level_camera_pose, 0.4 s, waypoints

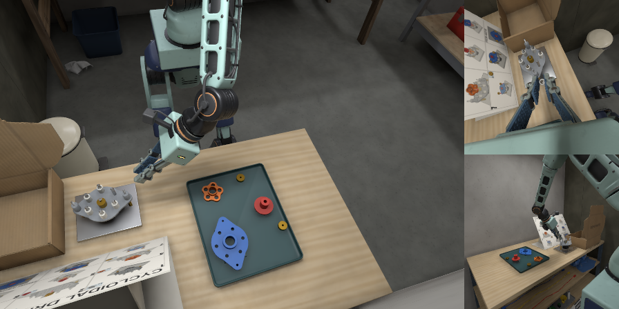R -169 666 374, -62 77 -14, -21 0 98, 14. Base. Camera 806, 6 83 55, 100 -8 0
R458667344438577486479500598014 B500500500

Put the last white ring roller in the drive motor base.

R440666338436577499498501600000
